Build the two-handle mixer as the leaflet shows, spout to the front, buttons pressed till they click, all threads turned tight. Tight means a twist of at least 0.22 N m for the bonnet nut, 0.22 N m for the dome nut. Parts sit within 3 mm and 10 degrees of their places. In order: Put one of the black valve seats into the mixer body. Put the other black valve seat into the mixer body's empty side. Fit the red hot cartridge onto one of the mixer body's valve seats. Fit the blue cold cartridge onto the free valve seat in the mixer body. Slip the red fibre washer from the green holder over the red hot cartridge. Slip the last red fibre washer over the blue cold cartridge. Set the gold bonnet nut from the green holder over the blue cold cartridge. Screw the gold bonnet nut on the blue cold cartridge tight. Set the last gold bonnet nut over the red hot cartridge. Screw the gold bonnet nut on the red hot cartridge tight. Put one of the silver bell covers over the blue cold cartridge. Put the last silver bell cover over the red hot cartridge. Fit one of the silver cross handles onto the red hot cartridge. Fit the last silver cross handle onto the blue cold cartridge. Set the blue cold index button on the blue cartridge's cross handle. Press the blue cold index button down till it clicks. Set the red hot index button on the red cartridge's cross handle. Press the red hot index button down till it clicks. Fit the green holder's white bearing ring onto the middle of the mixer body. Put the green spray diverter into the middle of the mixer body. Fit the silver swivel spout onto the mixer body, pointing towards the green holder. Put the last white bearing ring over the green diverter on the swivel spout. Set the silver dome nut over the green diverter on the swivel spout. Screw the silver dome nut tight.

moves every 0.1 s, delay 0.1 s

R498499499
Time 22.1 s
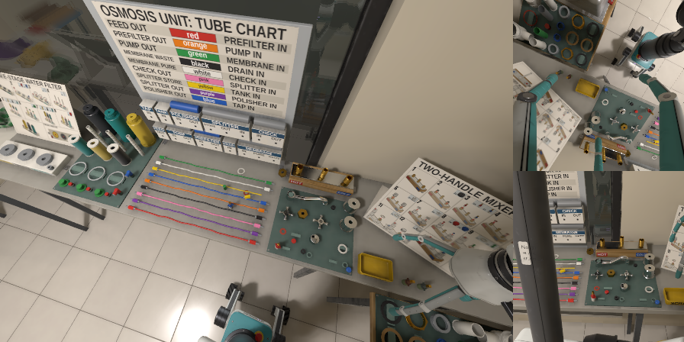C560 R592638254500600500407500537175t500404700i583548700m417548700e592582166

hold
R499500500
Re504496500
Re504492500
Re504488499
Re504486499
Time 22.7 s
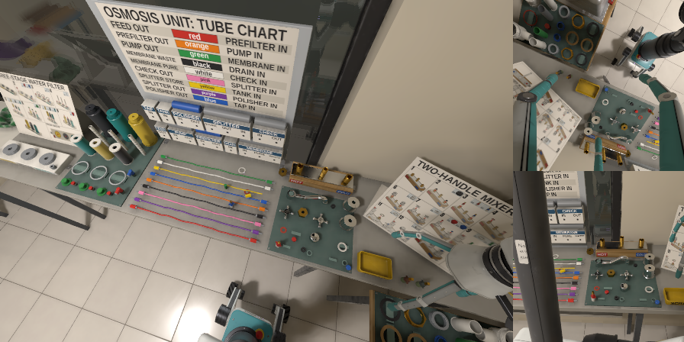C560 R593641258500600500407500537175t500404700i583548700m417548700e594583169

Re505484499
Re505482498
R498500499e506480498
Re506478499
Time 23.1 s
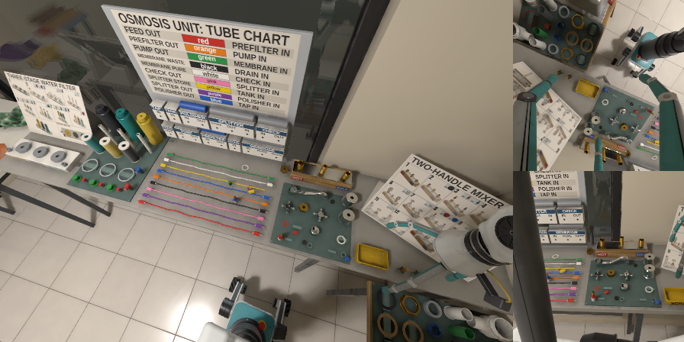C560 R597650268500600500407500537175t500404700i583548700m417548700e598585179

Re506477499
Re506477500
Re506477500
Re506477500
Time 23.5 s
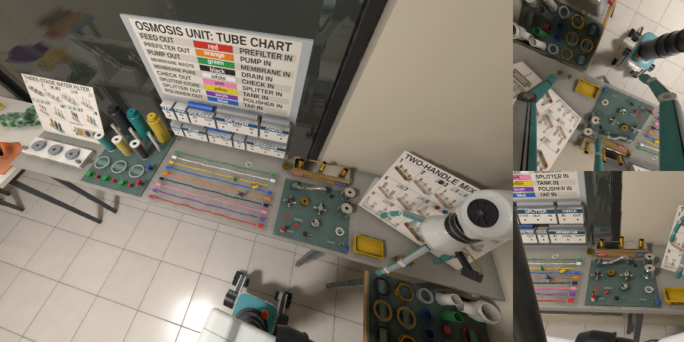C560 R601659277500600500407500537175t500404700i583548700m417548700e603586188

Re506478500
Re506480501
R498498499e506482501
Re506483501
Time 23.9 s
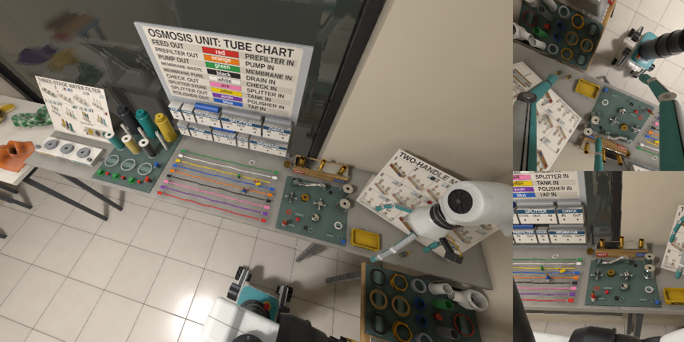C560 R604669286500600500407500537175t500404700i583548700m417548700e607587197

Re505485501
Re505488501
R499498500
Re504495500
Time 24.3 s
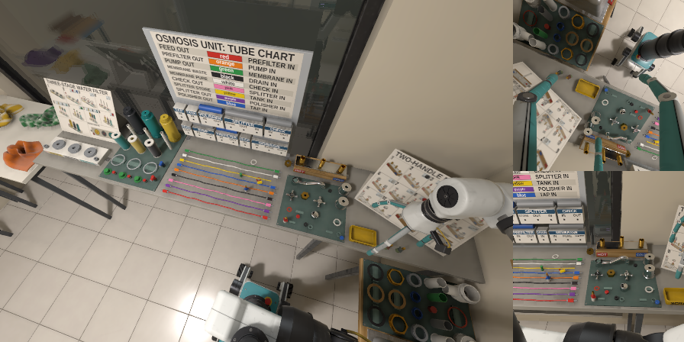C560 R606675291500600500407500537175t500404700i583548700m417548700e610589202

hold
hold
R498498499
hold
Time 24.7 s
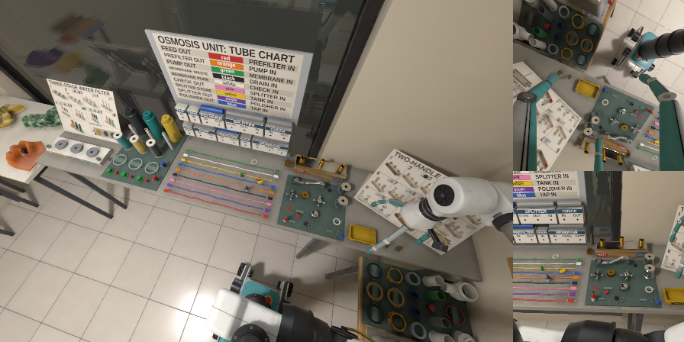C560 R607676291500600500407500537175t500404700i583548700m417548700e611589203

hold
B501501500
B509504500
B523511500
B537518500
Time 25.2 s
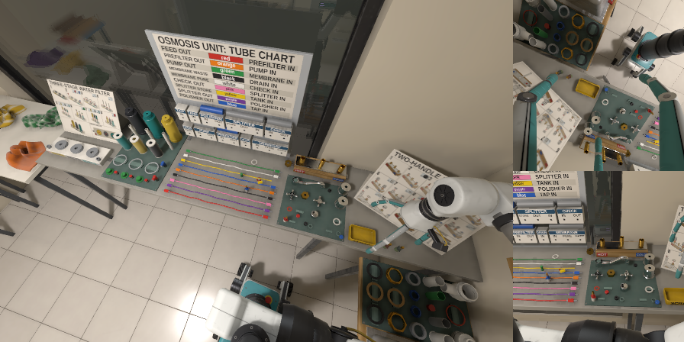C560 R606676293500600501407499537175t500404700i583548700m417548700e610589206

B546523500
B549524500
B546522500
B536517500
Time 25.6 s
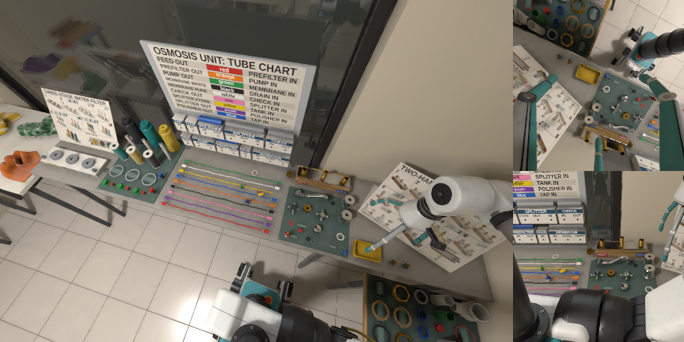C560 R605676292500600500407500537175t500404700i583548700m417548700e609588206

B522510500
hold
hold
hold
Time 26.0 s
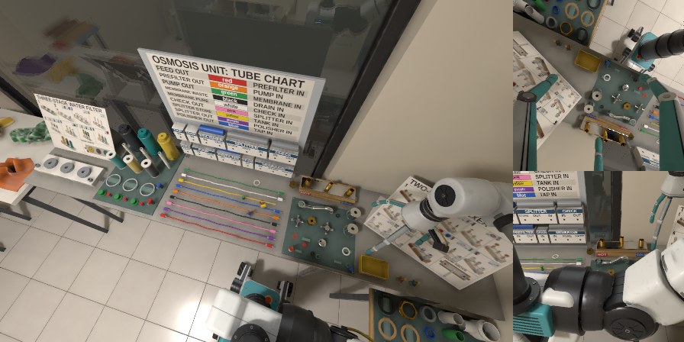C560 R608675290500600500407500537175t500404700i583548700m417548700e613589201

hold
hold
hold
hold
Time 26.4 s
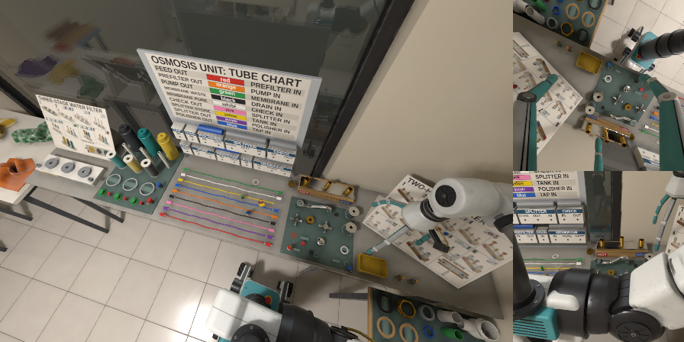C560 R607676291499600500407500537175t500404700i583548700m417548700e610589203

hold
hold
hold
hold
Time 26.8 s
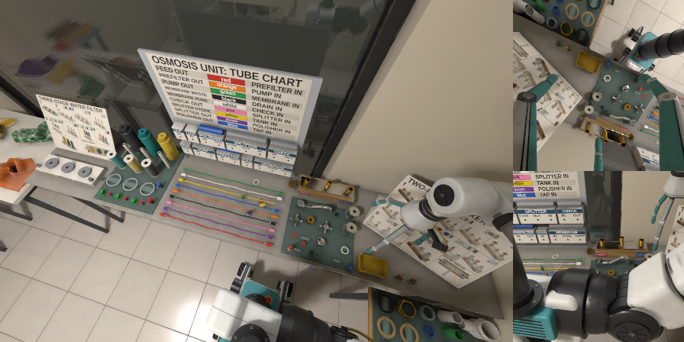C560 R607676291500600500407500537175t500404700i583548700m417548700e611589203

hold
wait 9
R500499498500501500500
R503498495501502500500
R506498492502504501500
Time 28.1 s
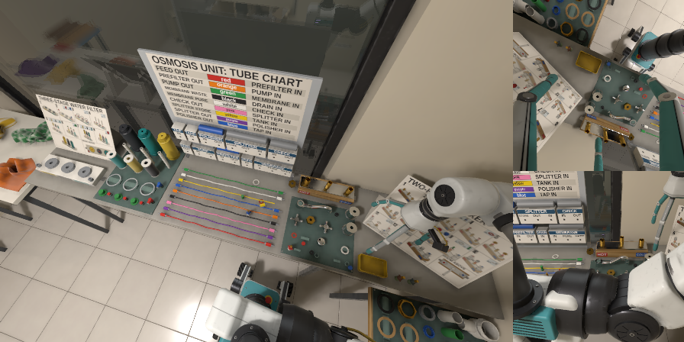C560 R607676291500600500408500538175t500404700i583548700m417548700e611589202

R509498488502505502500
R511499486502506503500
R514500484503507503500
R515501482504508504500
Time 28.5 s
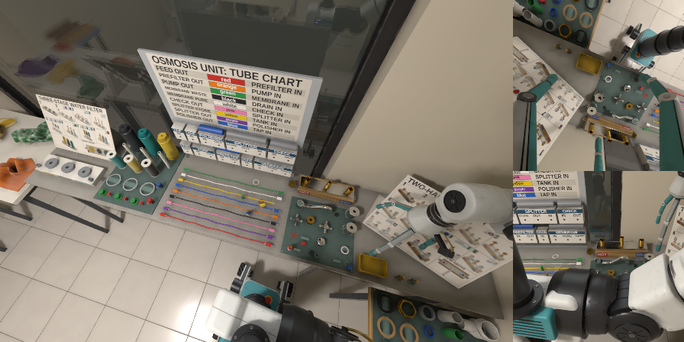C560 R610675288497600502410497543175t500404700i583548700m417548700e613592196

R515503479504509504500e514528468
R515505478504510506500e516533467
R513509478504510507500e517538467
R511512479504509508500e517542468
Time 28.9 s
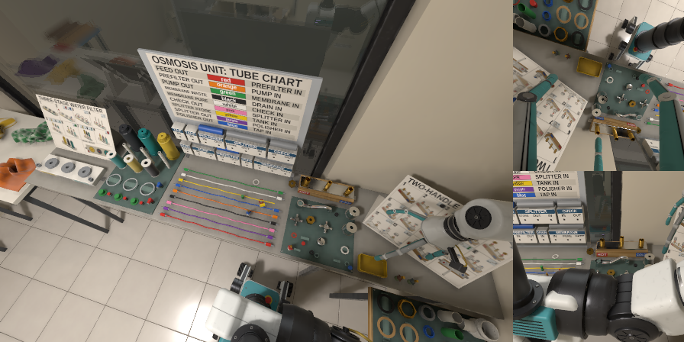C560 R615677282492599508415489552175t500404700i583548700m417548700e617602185

R508516481504509508500e518546471
R504519484504508509500e519552474
R500522488503507510500e519554478
R495524493503505511500e520558485
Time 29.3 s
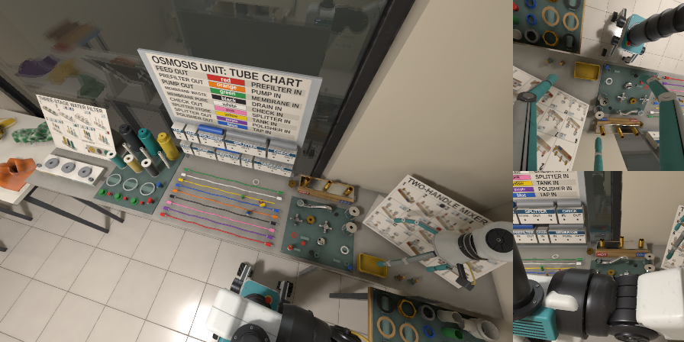C560 R617682276484598514422478559175t500404700i583548700m417548700e622617176

R490525498503503511500e520560492
R484526504502501511500e521562499
R479526509502499510500e520560508
R474525514501497510500e520559517
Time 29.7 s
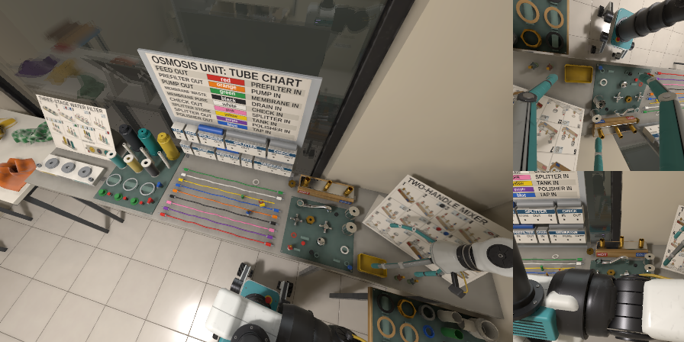C560 R614691276472594519428467561175t500404700i583548700m417548700e629637175

R469522519501495509500e519556524
R465519523500493507500e518549532
R461516526500492505500e516542539
R459513528499490503500e515535544
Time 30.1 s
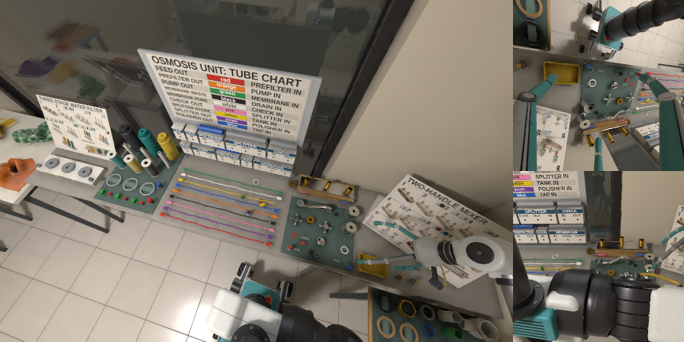C560 R603698282462591518428459556175t500404700i583548700m417548700e635654185

R457510528499489501500e513526549
R457506528499488499500e510519553
R457503527499488496500e508511554
R457499526499487494500e506505556
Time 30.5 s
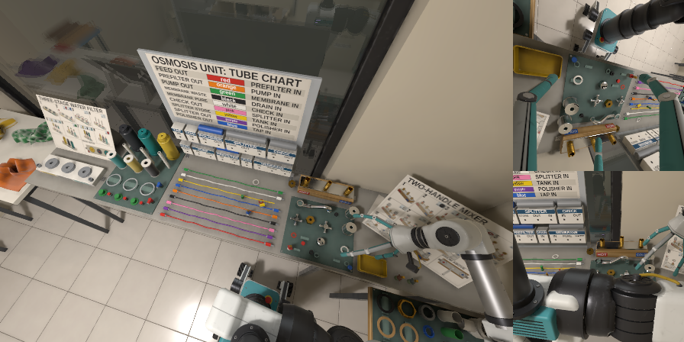C560 R589702292459591511421459546175t500404700i583548700m417548700e639662202

R460498523499488492500e503498555
R463497520499488491500e500491554
R466496517499489489500e498485550
R470495515499490488500e496482547
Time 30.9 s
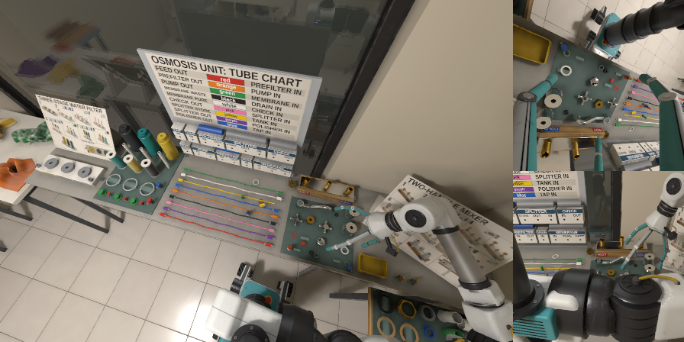C560 R578702298466594505413466537175t500404700i583548700m417548700e640660221

R474494513499490487500e494478544
R478493512499491487500e493475539
R481493510500493487500e492475534
R485493508500494487500e492477529
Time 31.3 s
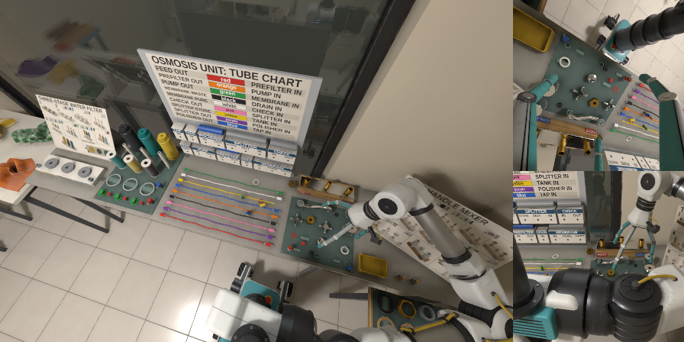C560 R572701302479598500406480527175t500404700i583548700m417548700e638653236

R488494506501495488500e491476524
R490494506501496489500e492479520
R492495505501496491500e493481515
R494495503500497492500e494485512
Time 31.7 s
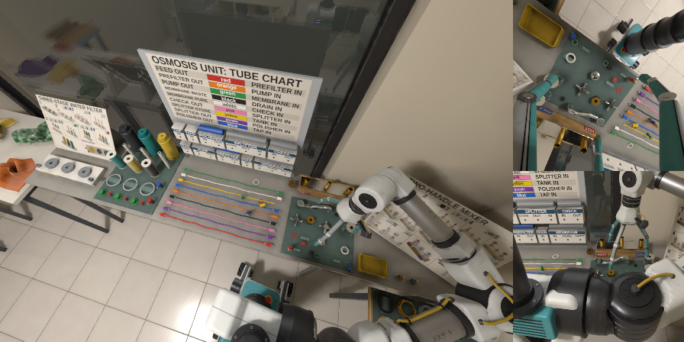C560 R569699305494600500403494522175t500404700i583548700m417548700e635645244

R496496502500498494500e496487508
R497496501500499495500
hold
R498498500
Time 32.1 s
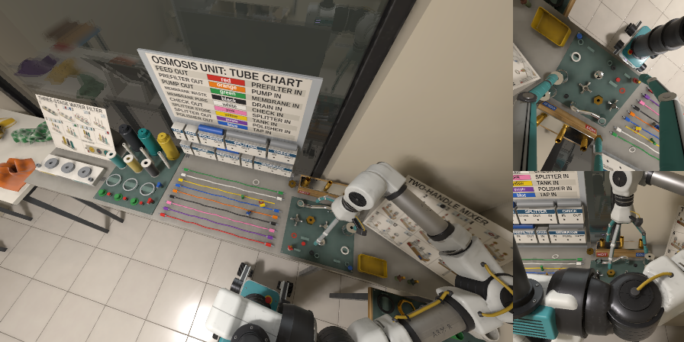C560 R569698305499600500402499520175t500404700i583548700m417548700e634641248

R498499500
hold
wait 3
R497498499
hold
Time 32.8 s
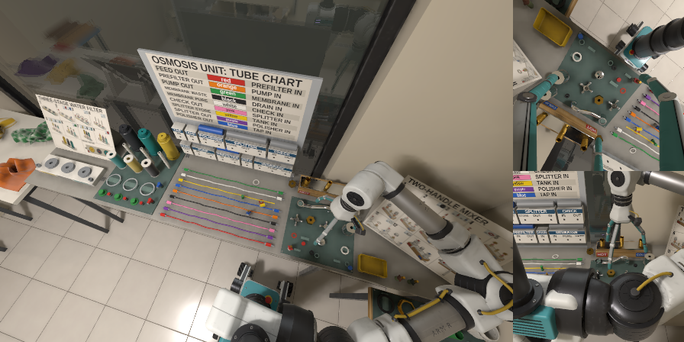C560 R569698306500600500402500520175t500404700i583548700m417548700e633641248

hold
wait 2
R498500499500498500500t500504500i496498500m504498500
R497501498500496500500t500510500i491495500m509495500
R496505496500493500500t500512500i490494500m510494500
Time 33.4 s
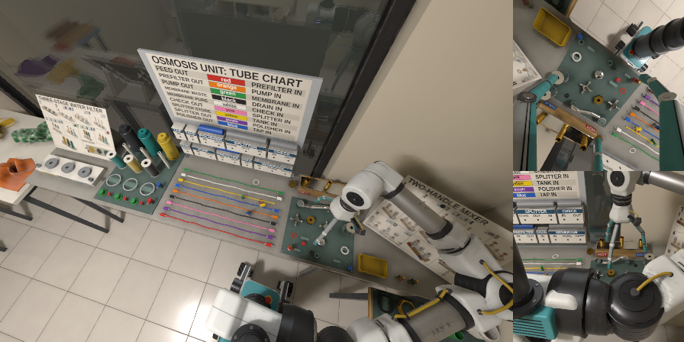C560 R568698305500600500402500519174t500406700i581547700m419547700e633641248

R496508494500490500500t500511500i491494500m509494500
R495513491500488500500t500511500i491495500m509495500
R494516490500486500500t500511500i490495500m510495500
R493518488500486500500t500511500i490495500m510495500
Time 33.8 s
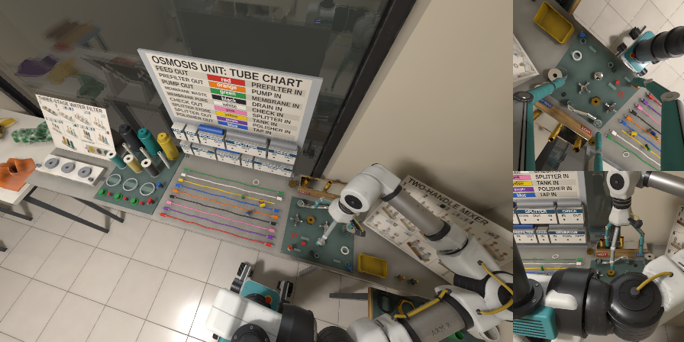C560 R567701304500600500400500508143t500422700i568539700m432539700e634643247

R492519488500486500500t500511500i490494500m510494500
R492520487500486500500t500511500i491494500m509494500
R492521487500486500500t500511500i490494500m510494500
R493521487500485500500t500511500i490494500m510494500
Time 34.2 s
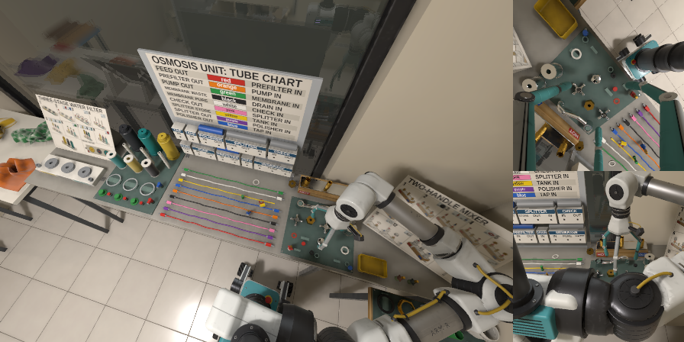C560 R565709299500600500401500490111t500439700i554531700m446531700e635647246

R493521487500486500500t500511500i490494500m510494500
R492522487500486500500t500511500i490494500m510494500
R492522487500486500500t500512500i490494500m510494500
R492522487500485500500t500512500i490494500m510494500
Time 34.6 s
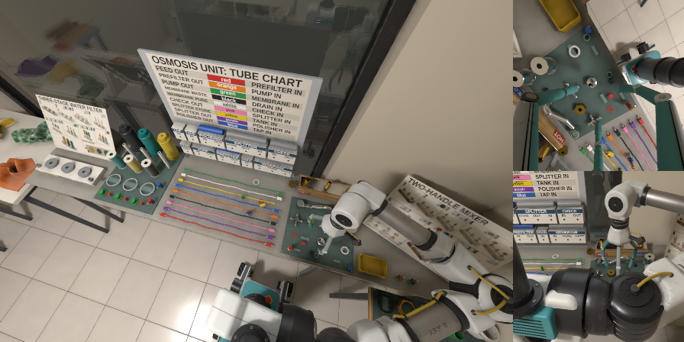C560 R563716295500600500403500474082t500453700i541524700m459524700e635650246

R492522487501485500500t500512500i489494500m511494500
R492522487500486500500t500512500i489494500m511494500e503509494
R492522487500486500500t500512500i489494500m511494500e502509495
R493522488500486499500t500513500i489494500m511494500e503508495
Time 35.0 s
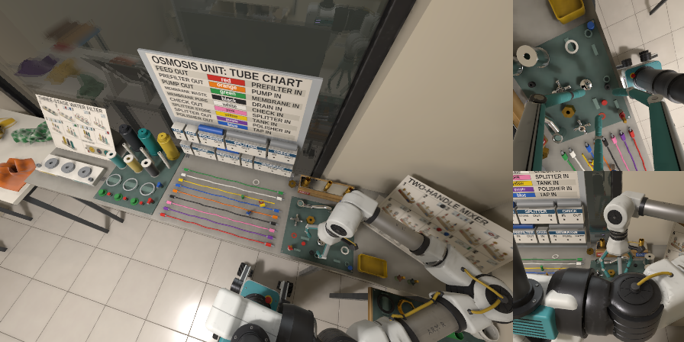C560 R561724291500600500409500459051t500469700i528516700m472516700e636653245

R493522488500486499500t500511500i489494500m511494500
R493521488500486500500t500512497i486492496m514492496
R494520490500487500500t500502500i498499500m502499500
R495517493500489500500t500500501i500500501m500500501
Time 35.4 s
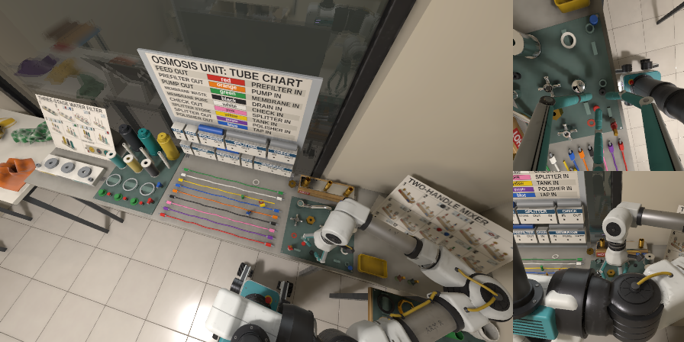C560 R559731288500600500417500445021t500483698i514508698m486508698e636656245

R496514495500491500500t500497501i503502502m497502502
R497511497
R498508498
R499505499
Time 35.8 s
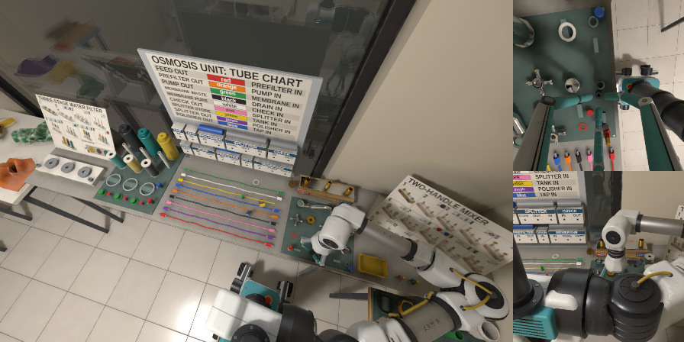C560 R558736287500600500421500438027t500480699i517510700m483510700e636659245

hold
hold
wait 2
R499501499
R499504499
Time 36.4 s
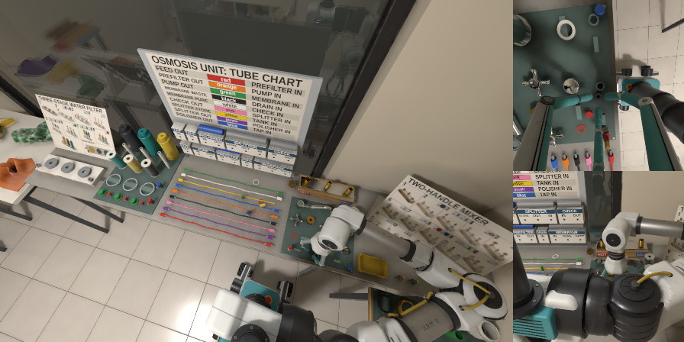C560 R558736287500600500421500438027t500480699i517510700m483510700e636659245

R500506499
R500506499
R500506499
R500506499
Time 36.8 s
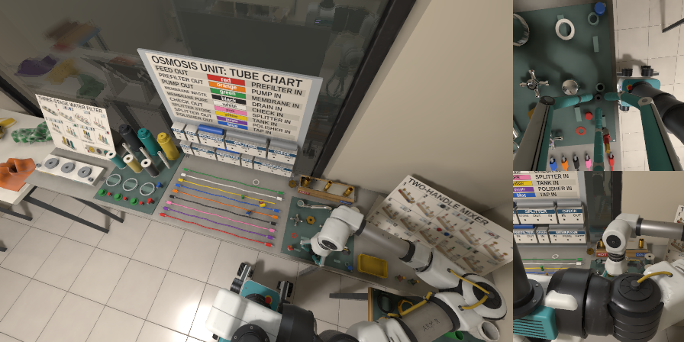C560 R559738286500600500421500438027t500480699i517510700m483510700e636660244

R500507499
R500506499
R499505499
R499504499
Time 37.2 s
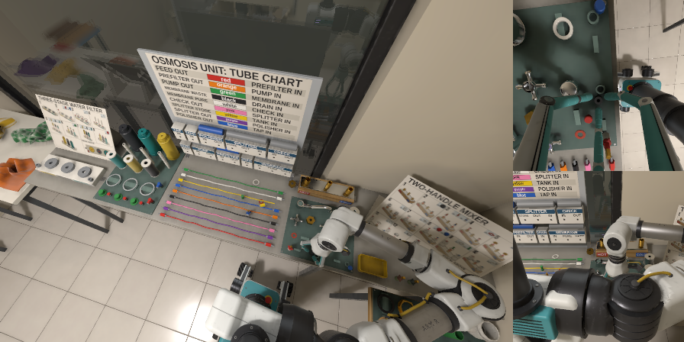C560 R559741286500600500421500438027t500480699i517510700m483510700e636661244

hold
R499502499
R499502500
R498502500
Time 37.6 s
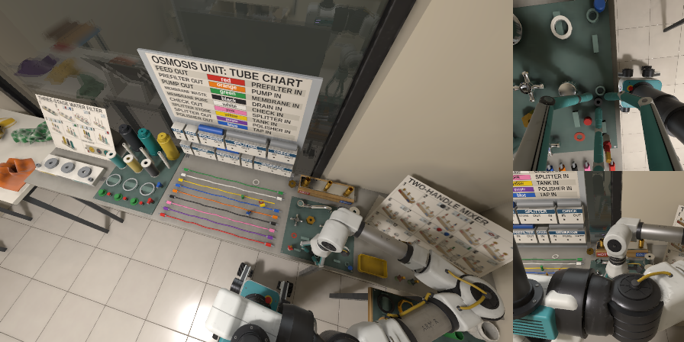C560 R559742286500600500421500438027t500480699i517510700m483510700e636662244

R498502500
R499499499
hold
hold
hold
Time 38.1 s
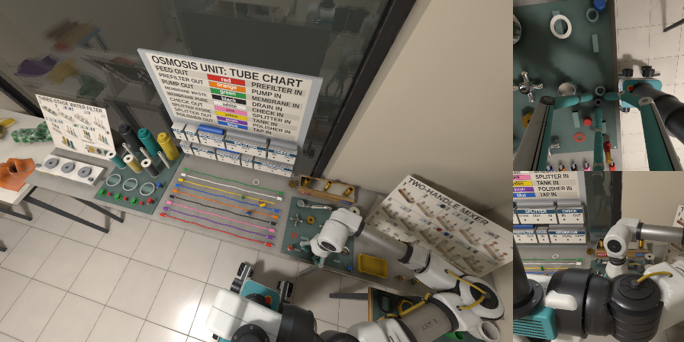C560 R559742286500600500421500438027t500480699i517510700m483510700e636662244

R498499500
hold
Rt500504500i496498500m504498500
Ri496497500m504497500
Rt500504500i496497500m504497500
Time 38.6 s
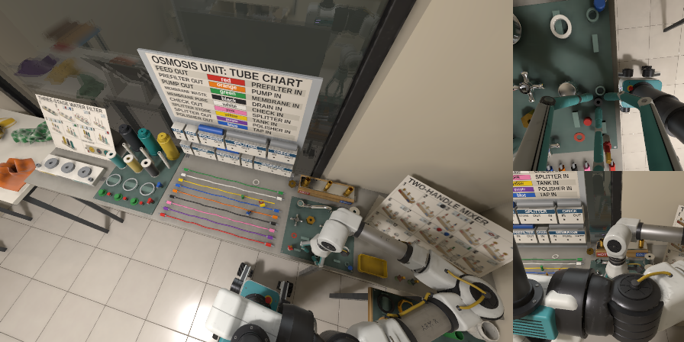C560 R559742286500600500421500438021t500483699i514509700m486509700e636662244

Rt500504500i496497500m504497500
Rt500504500i496498500m504498500
Rt500504500i495498500m505498500
Rt500502499i496498498m504498498
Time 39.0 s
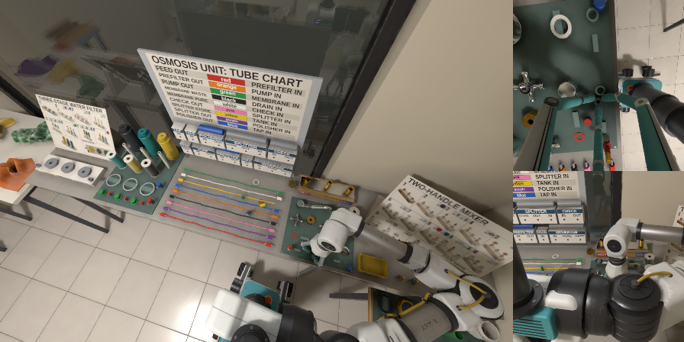C560 R559742286500600500421500438015t500486700i512507700m488507700e636662244

Rt500505498i491495496m509495496
Rt500507497i489494495m511493495
Ri490494496m510494496
hold
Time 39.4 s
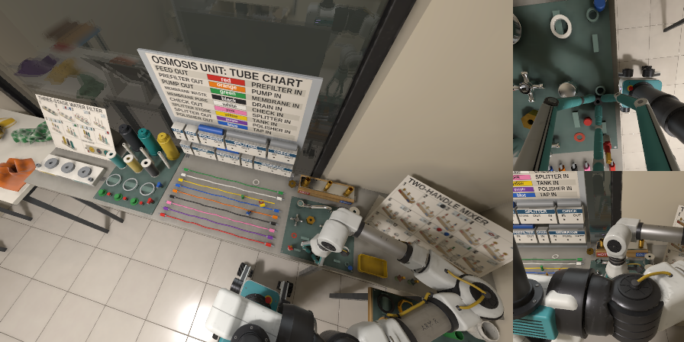C560 R559742286500600500421500438013t500486699i511506699m489506699e636662244

hold
R499494499
R499488501
R499480509
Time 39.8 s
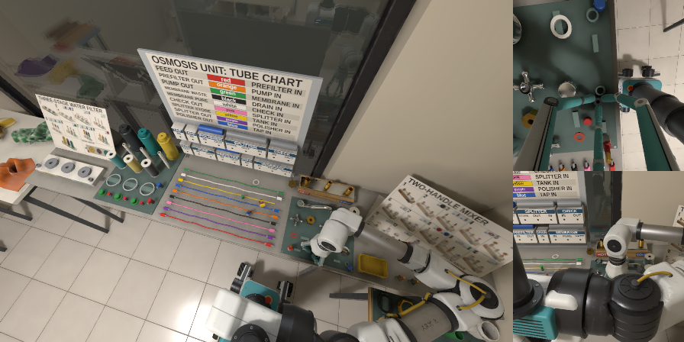C560 R559741286500600500421500438013t500486699i511506699m489506699e636661244

R499474520
R499469536500501500500
R499467550500502500500
R499467560
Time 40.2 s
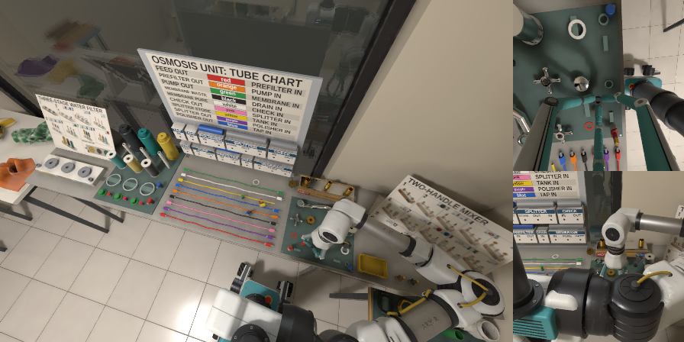C560 R560731298500600500420500439013t500486699i511506699m489506699e634658250

R500467565501502500500e483483534
R500469567501502500500
R500469568
R500471568501502500500t500507498m509493497
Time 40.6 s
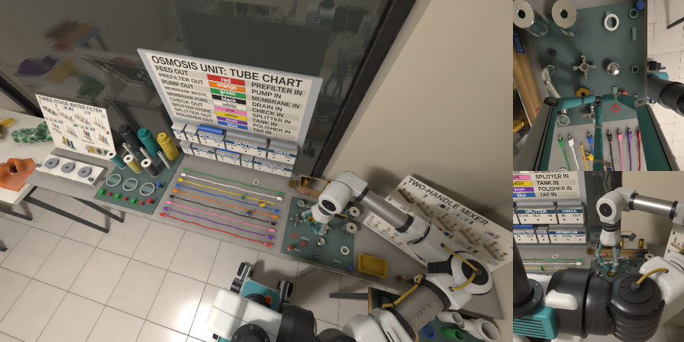C560 R560721320500600500419500441013t500486699i511506699m489506699e629653262

R500472568
R501473568501502499500
R501474568501502499500
R500475569501502499500
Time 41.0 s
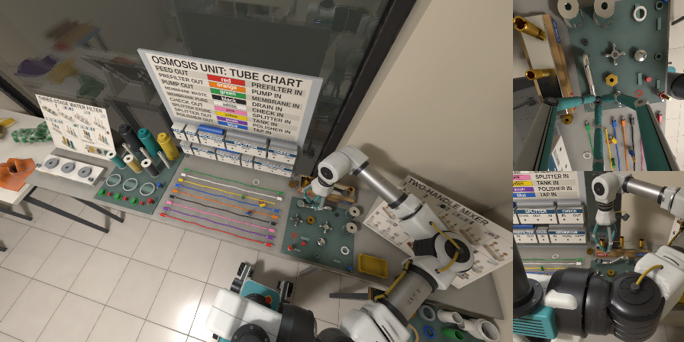C560 R561713342500600499418500443013t500486699i511506699m489506700e620649274

R500477568501502500500
R500481564501502500500
R500486556i492493497m509493496
R500495540501502499500
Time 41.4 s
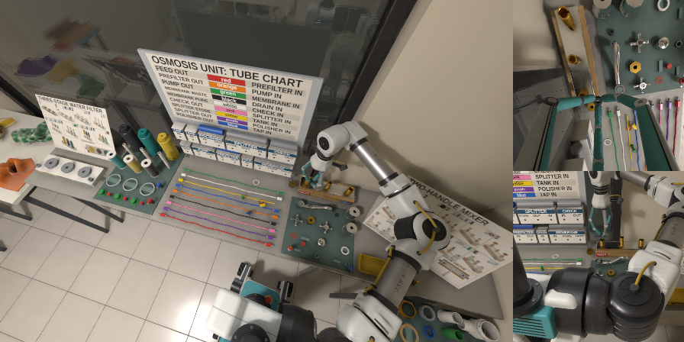C560 R562707363499600499417499444013t500486699i511505699m489506699e608646286

R500503525
R500505511
hold
R499501500
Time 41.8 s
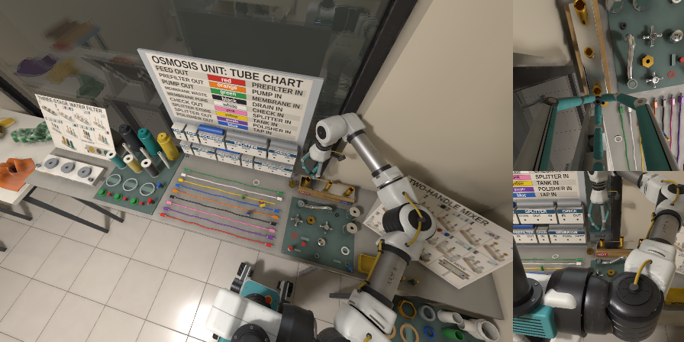C560 R563709367500600500416500445013t500486699i511505699m489506699e604646289

hold
Ri491495497
R498499499
hold
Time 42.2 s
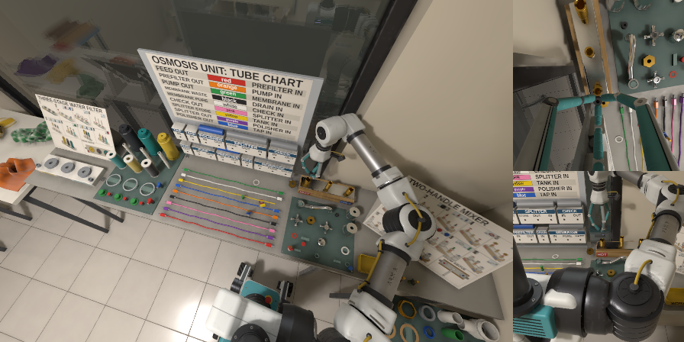C560 R563709367500600500416500445013t500486699i511506699m489506699e604646289

hold
hold
R499510500t500506498i493495497m508494497
R499521500t500505498i494496497m506495497
R500531500t500505499i494496498
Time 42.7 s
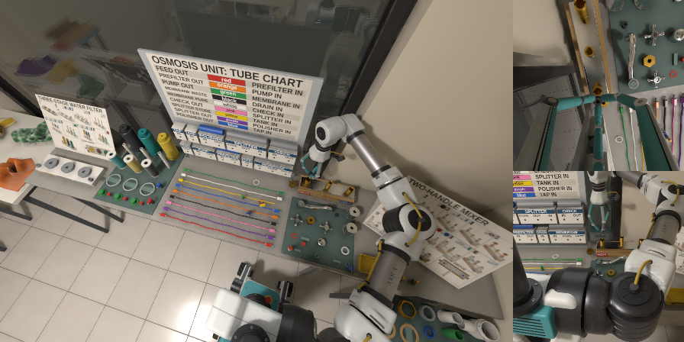C560 R563711367500600500416500445013t500486699i511505699m489505699e605648289

R500532500t500504499i495497498m505496498
R500526499i496497499
R499518499
Rm504497499
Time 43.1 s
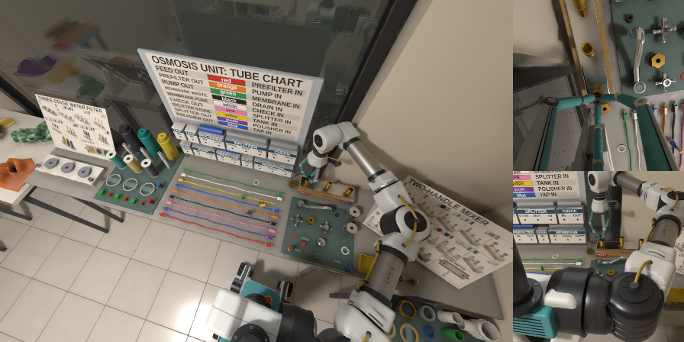C560 R563721367500600500416500445014t500485699i511505699m489505699e605652289

hold
Rt500504499m504497498
hold
hold
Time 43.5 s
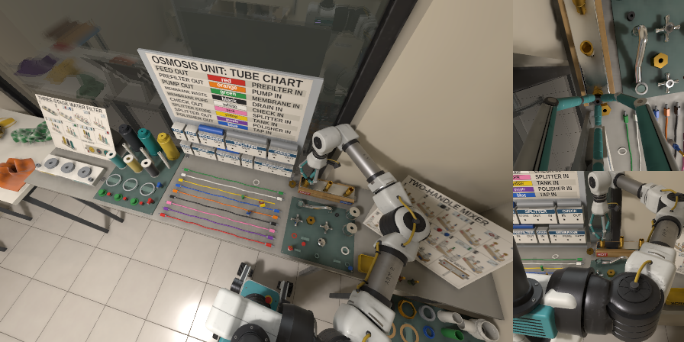C560 R563722367500600500416500445014t500485699i511505699m489505699e605653289

R499499499
R499500499i496498499
R499501499
R499502499
